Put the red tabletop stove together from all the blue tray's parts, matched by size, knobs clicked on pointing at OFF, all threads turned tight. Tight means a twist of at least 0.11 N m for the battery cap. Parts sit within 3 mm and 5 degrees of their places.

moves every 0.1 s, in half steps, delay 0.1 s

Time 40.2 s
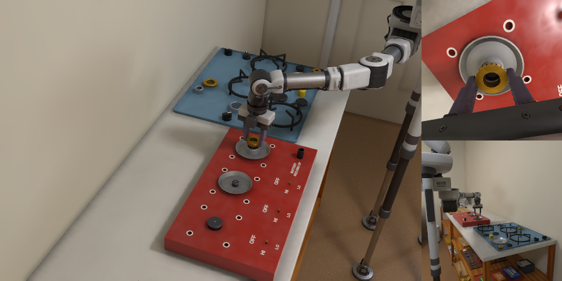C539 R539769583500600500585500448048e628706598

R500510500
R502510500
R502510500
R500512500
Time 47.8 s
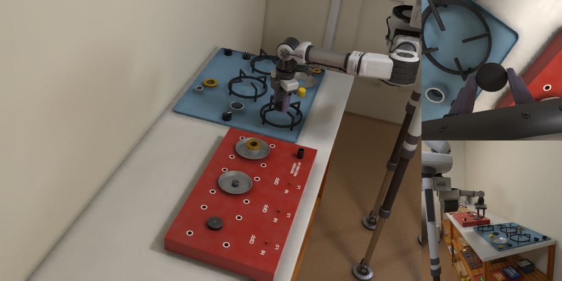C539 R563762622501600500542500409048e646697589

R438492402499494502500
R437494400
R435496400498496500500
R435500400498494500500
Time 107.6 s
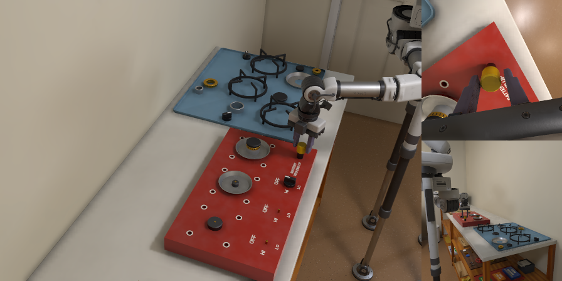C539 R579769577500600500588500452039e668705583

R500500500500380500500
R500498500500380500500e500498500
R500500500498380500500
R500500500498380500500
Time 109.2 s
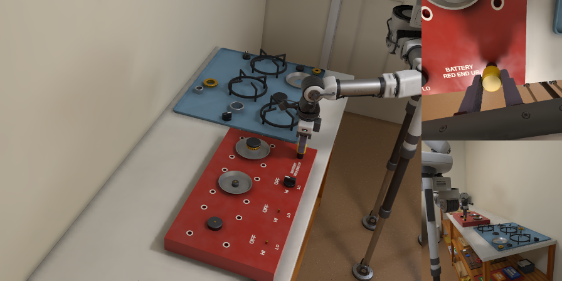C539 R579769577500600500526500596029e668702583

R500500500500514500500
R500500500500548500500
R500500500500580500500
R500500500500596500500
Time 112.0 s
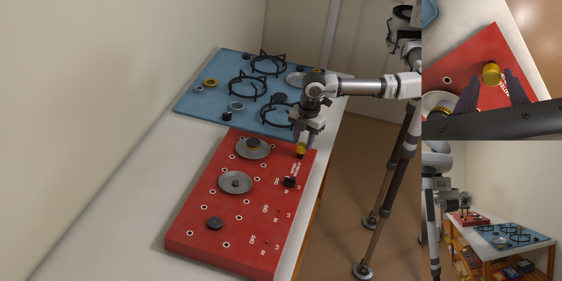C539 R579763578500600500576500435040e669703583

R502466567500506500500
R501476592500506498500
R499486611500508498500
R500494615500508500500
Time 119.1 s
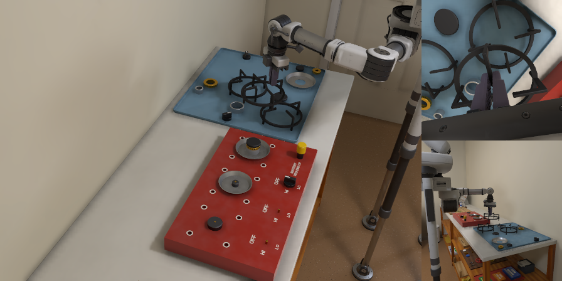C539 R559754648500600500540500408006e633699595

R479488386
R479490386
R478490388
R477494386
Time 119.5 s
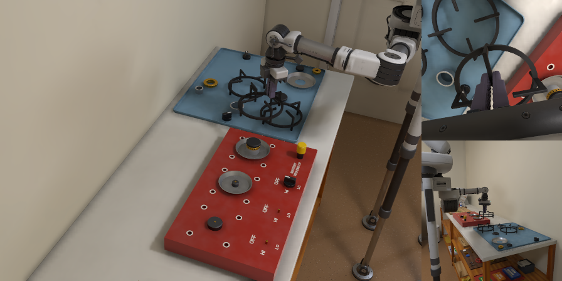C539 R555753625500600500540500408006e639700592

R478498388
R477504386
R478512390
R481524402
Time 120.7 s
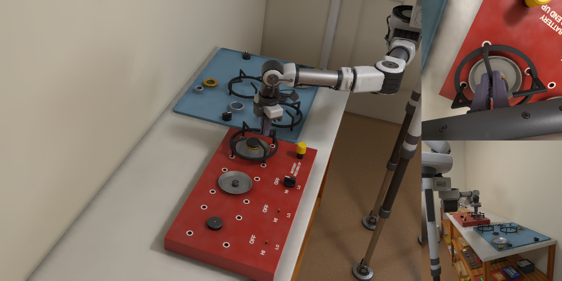C539 R548763587500600500540500408006e638706592

R500498500499500502500
R500502500499500504500
R500504500497500507500
R500506502497498507500
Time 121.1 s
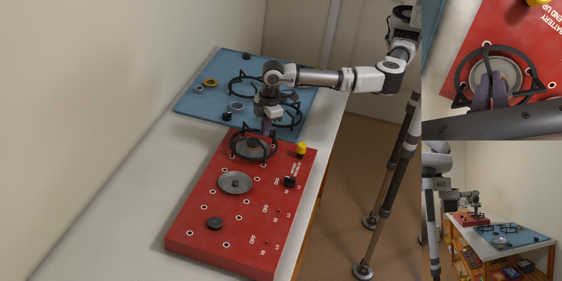C539 R548763587498600499540500408006e639707591

R500506502
R500508500
R500508498
R500508500
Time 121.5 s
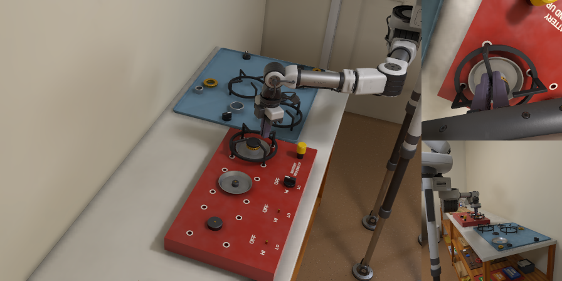C539 R548765587497600498541500409006e640708590

R500506500499500502500
R500506500
R500504500
hold
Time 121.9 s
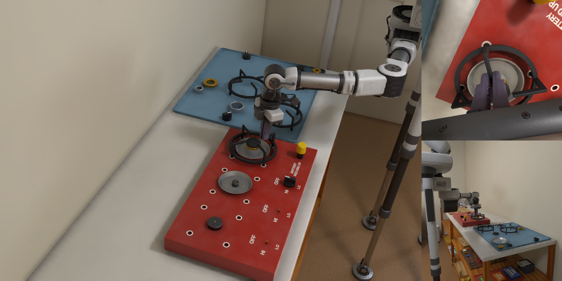C539 R548767587496600498541500409006e640708590

hold
R500504500500500500510
hold
hold
hold
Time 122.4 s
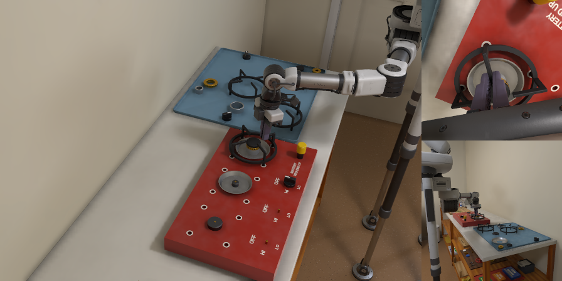C539 R548767587497600498541500409006e640708590

hold
hold
R500490502
R501472504
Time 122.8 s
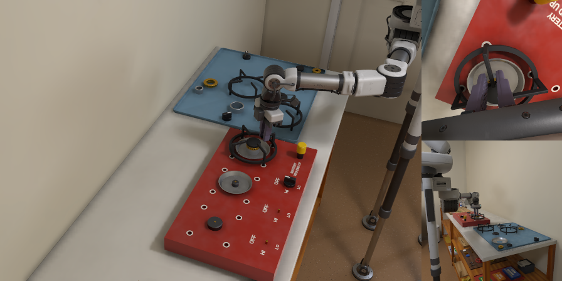C539 R548767588496600498541500409016e640708590

R501458514500496500500
R501456533500492500500
R502464561500488500510
R502476588500486500500
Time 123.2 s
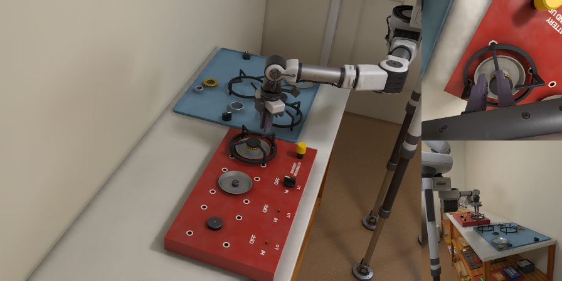C539 R548759594496600498545500411016e640704591

R500488607502482500500
R500500615502480500500
R500508615501480498500
R500512615500480498500
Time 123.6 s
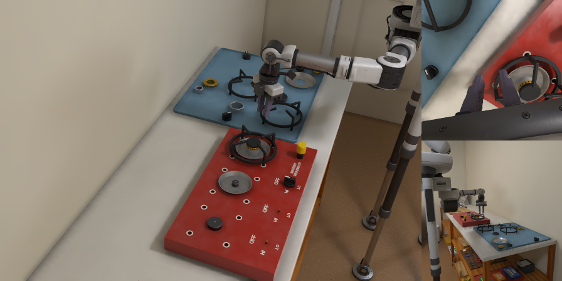C539 R548758616497600498556500417026e637702593

R500514615500478500500
R498514615502478500500
R498516615502478500500
R498516615502478500500
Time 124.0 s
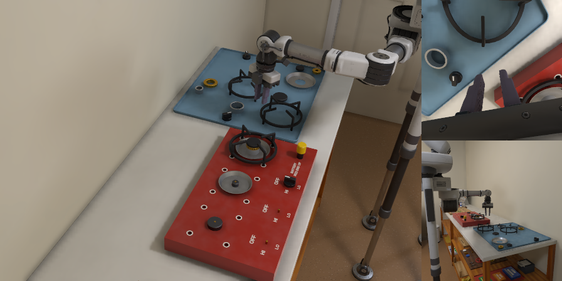C539 R548761639498600498568500427026e628702598

R500516615502476500500
R500516613502476500500
R500518615502476500500
R500518615502476500500
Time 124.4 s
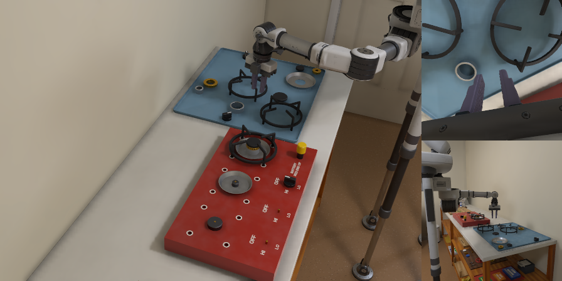C539 R547764662499600498579500439026e618702606

R498516615502476500500e443512556
R498516615500476500500e443512563
R498516615500476500500
R500516613502476500500
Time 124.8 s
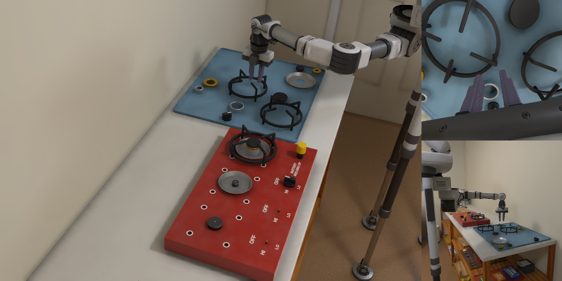C539 R547768685499600498588500453026e606704619

R500516613502476500500
R500516615502476500500
R499516617500476500500
R498516615502476500500
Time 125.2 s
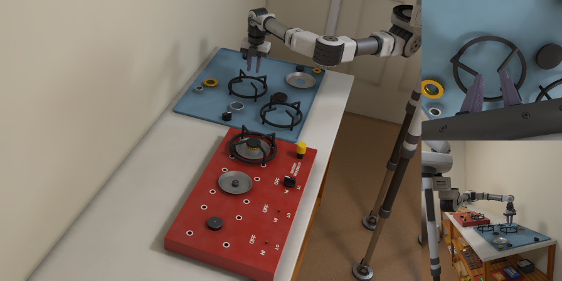C539 R547771708500600498595499468026e597706635

R498516615502478501500
R500516613502478501500
R500516615500478502500
R498516615500478500500
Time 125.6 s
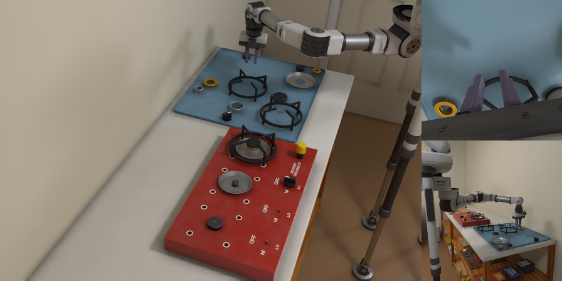C539 R546774731500600499599500484026e590708654

R498516615502480500500
R498516615502480500500
R499516611502482501500
R500514607500484502500
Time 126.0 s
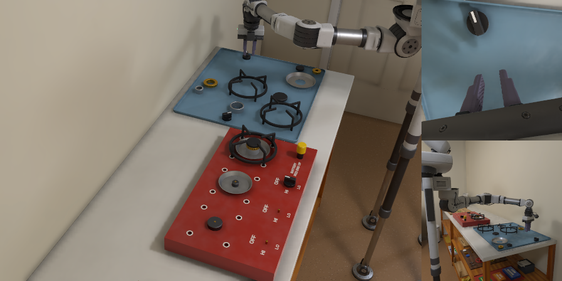C539 R546777754501600499600499498026e588711676

R500512588500486502500
R499510566500490500500
R499506537
R500502516502498501500
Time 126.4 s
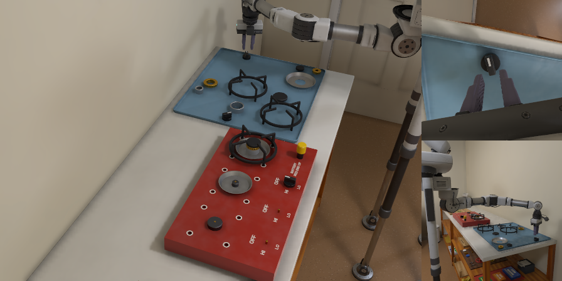C539 R546780768501600499600499505026e590713691

hold
hold
hold
R498524499500502500500
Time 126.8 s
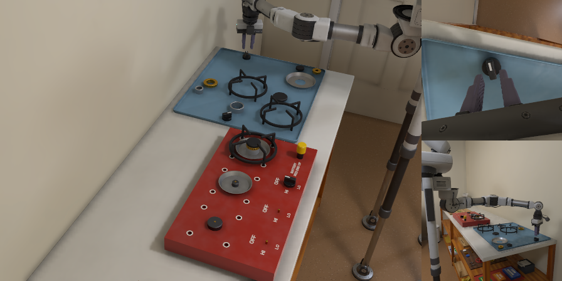C539 R546780769500600500600500505026e590713691

R498544499
R498552499
R498540500
R500522500
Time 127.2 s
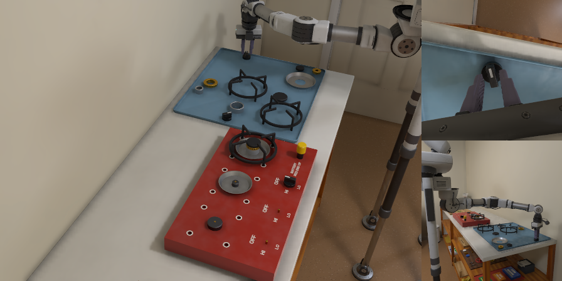C539 R545788769500600500600500505026e590717691

hold
hold
R500500500500500500474
hold
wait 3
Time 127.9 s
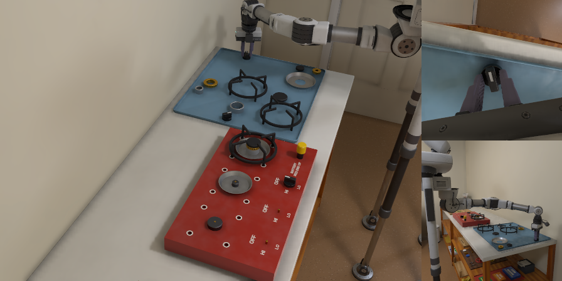C539 R545789769500600500600500505017e590718692

hold
R500498500
R500486500
R500470500
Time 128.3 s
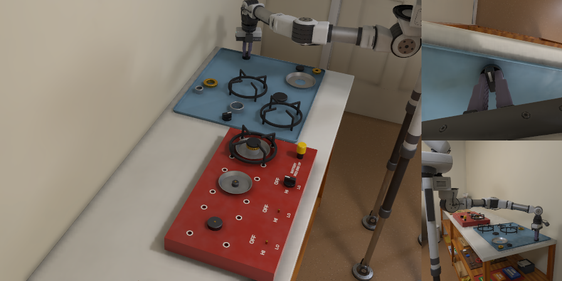C539 R545789769500600500600500505012e590717691

R500452500
R500444500
R500450500
R500464500
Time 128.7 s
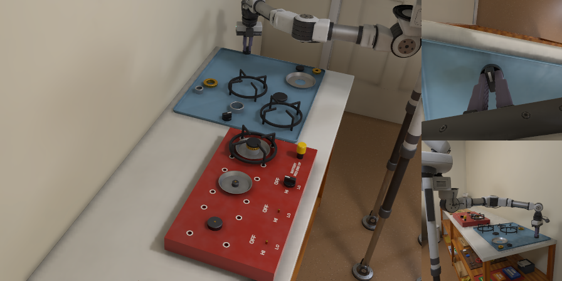C539 R545779769500600500600500505012e590712691

R500482500
R500494500
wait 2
B500501500
B500504500
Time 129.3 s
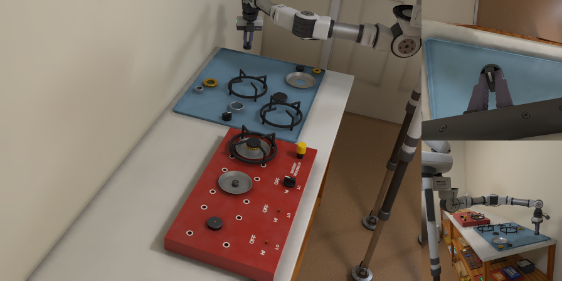C539 R545776769500600500600500505012e590711691

B501509500
B502515500
B502520500
B503525500
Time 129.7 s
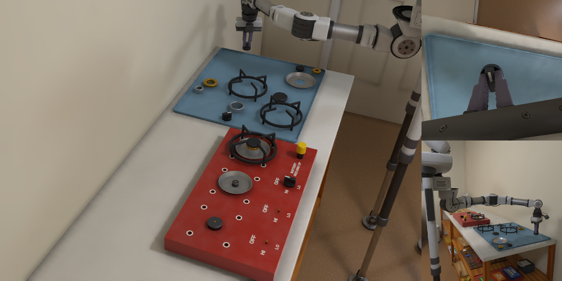C539 R543776765500600500600500505012e588711686

B503529500
B504533500
B503537500
B504540500
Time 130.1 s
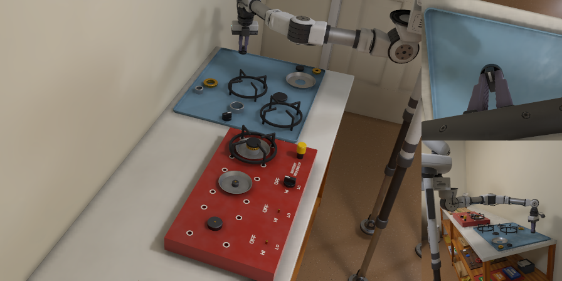C539 R538776754500600500600500505012e582711675

B504543500
B505544500
B505546500
B505546500
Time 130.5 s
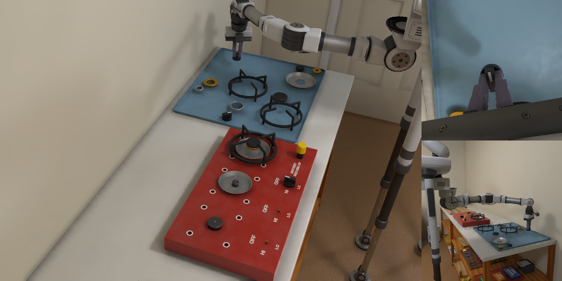C539 R530776739500600500600500505012e574711659

B505547500
B505547500
B505546499
B504544499
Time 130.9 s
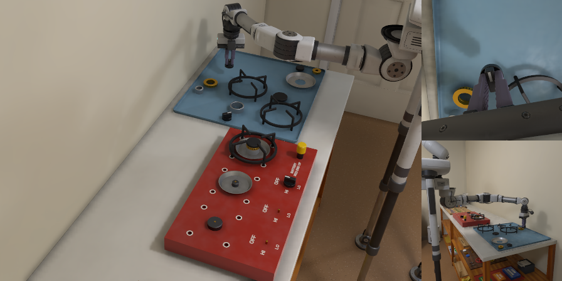C539 R521776722500600500600500505012e565711642

B504542500
B504539500
B504536500
B503532500
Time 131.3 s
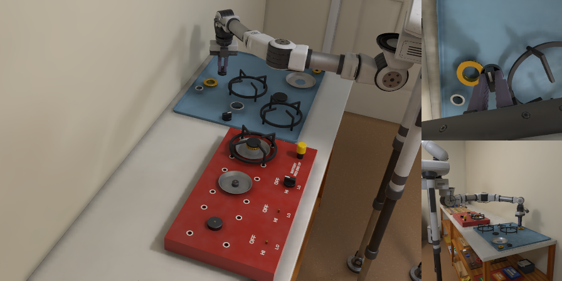C539 R513776708500600500600500504012e557711628

B503529500
B503524500
B502519500
B501514500
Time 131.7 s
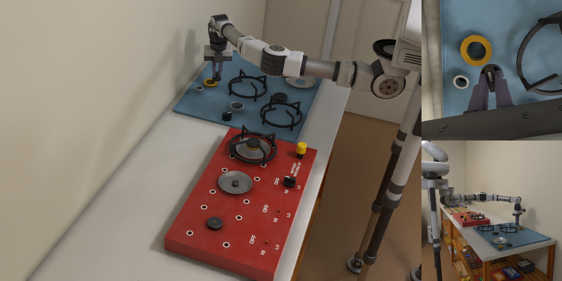C539 R508776698500600500600500504012e553711619

B501509500
hold
hold
hold
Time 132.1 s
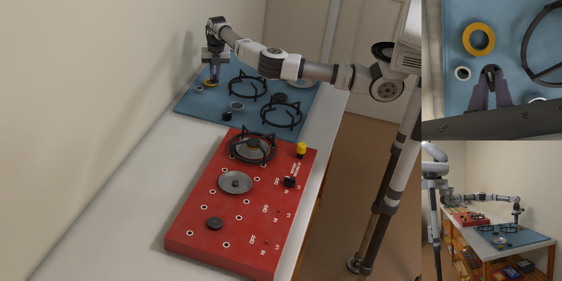C539 R507776695500600500600500504012e552711617

hold
hold
hold
hold
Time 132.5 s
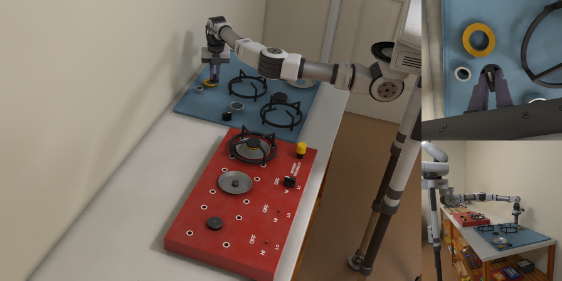C539 R507776695500600500600500504012e552711617

R501480494500498500500
R502462483500496500500
R505446460500492500500
R511446434500490500500
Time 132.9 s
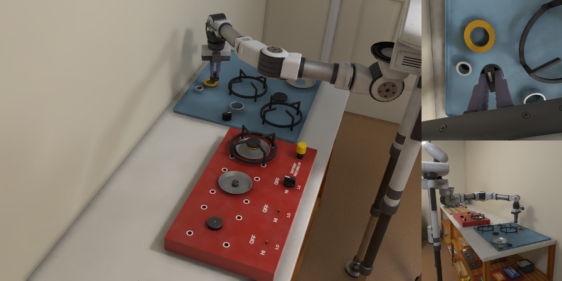C539 R507770692500600500600500507012e551708613

R513452408500486500500
R518464393500486498500
R519474387500484498500
R518482385500484498500
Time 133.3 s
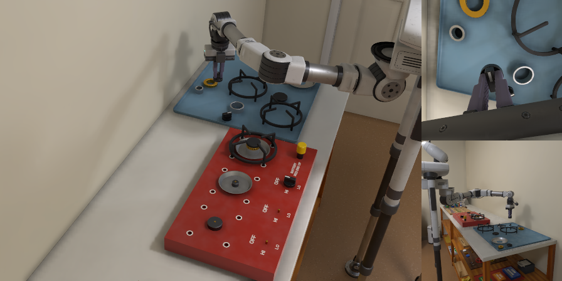C539 R511762672499600500599501517012e551702591

R518488383500484498500
R519492380498484499500
R520494382498482499500
R518494383500482500500
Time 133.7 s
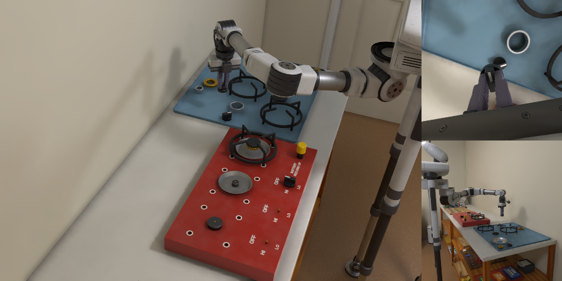C539 R515760649500600500596500528012e556699569

R518494383500482500500
R518494383500482498500
R518494385500482498500
R518496385500482498500
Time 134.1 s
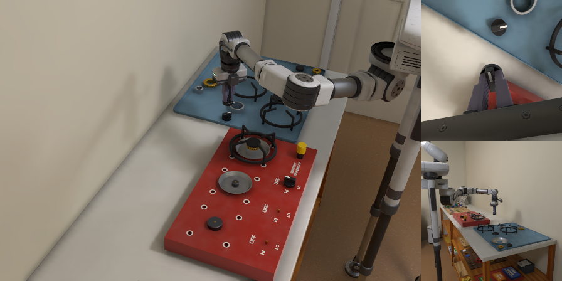C539 R518759625500600500592500540012e566697549

R518494383500482500500
R518494383500482500500
R518494385498482500500
R518494385498480499500
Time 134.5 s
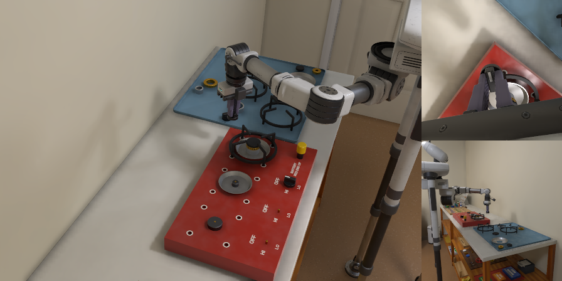C539 R522758602499600500586500551012e580696533

R518494385500480498500e574504439
R518494383500480500500
R518496383500482500500
R518494383498482500500
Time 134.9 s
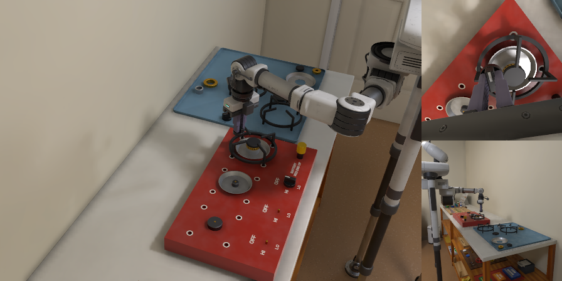C539 R526756579500600500578500562012e596696521

R518494385500482498500
R518494385500480498500
R516494385500480500500
R516494385498482500500
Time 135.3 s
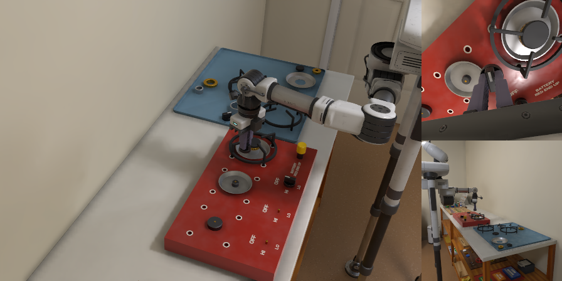C539 R530755556500600500569500572012e610696515

R518494383498482500500
R518494383500482500500
R518494383500482500500
R518494385500482500500
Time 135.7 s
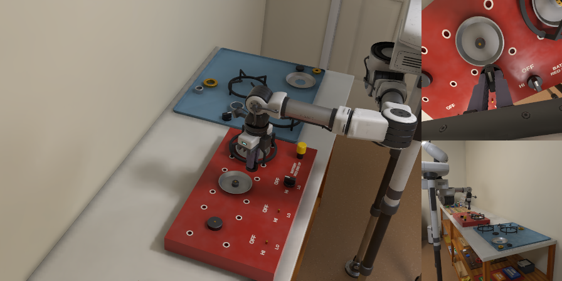C539 R534754532500600500560500580012e622697512

R518496385498484499500
R518498385498484500500
R516502383500484500500
R516508383500484500500
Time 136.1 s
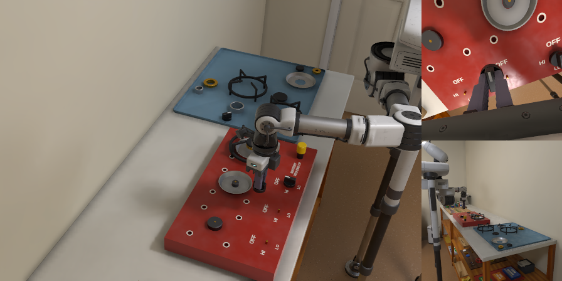C539 R538754509500600500550500587012e628698510

R517520387500484500500
R518532393498484500500
R514548410498486500500
R509558432498490500500
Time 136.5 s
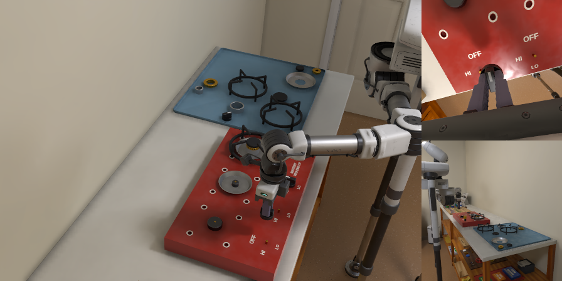C539 R542759488500600500540500591012e629702509

R503558462500492500500
R502546483
R501526496498498500500
hold
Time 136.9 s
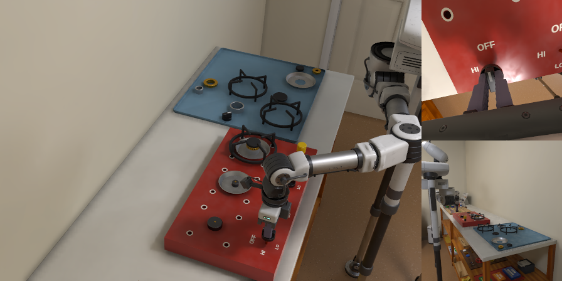C539 R542769482500600500537500593012e628706509

R500500500
hold
hold
R498502500
R499506502
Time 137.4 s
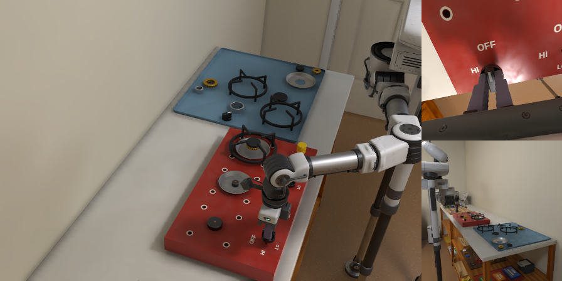C539 R542769482500600499537500593012e628706509

R497510503500498500500
R497512503
R498512500
R500512500
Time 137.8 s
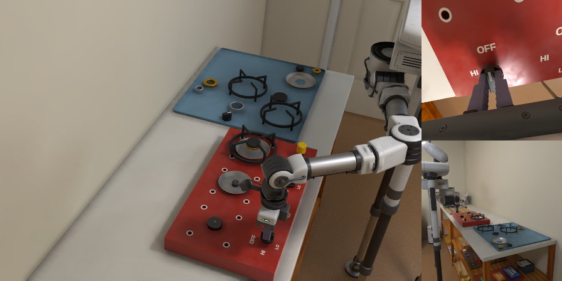C539 R542771483500600500536500593012e628707509

R500510500
R500510500
R500512500
R500512500
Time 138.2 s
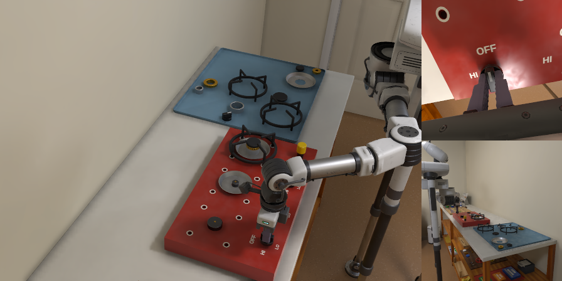C539 R542773483500600499536500593012e628709509

R500512500
R500510500
R500514500
R500518500
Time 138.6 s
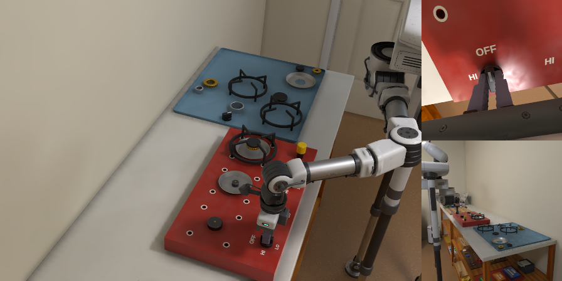C539 R542774483500600499536501593012e628709509

R500522500
R500526500
R500530500
R498534500
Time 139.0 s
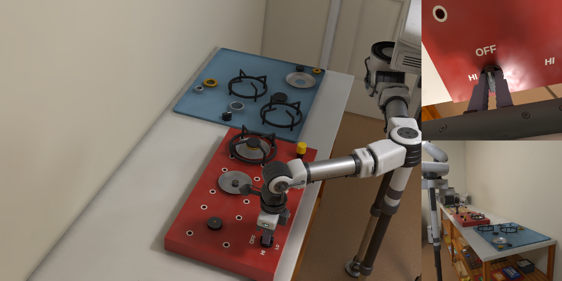C539 R542775483500600500536501593012e627709509

R498538500
R500544500
R498504499
R498504500
hold
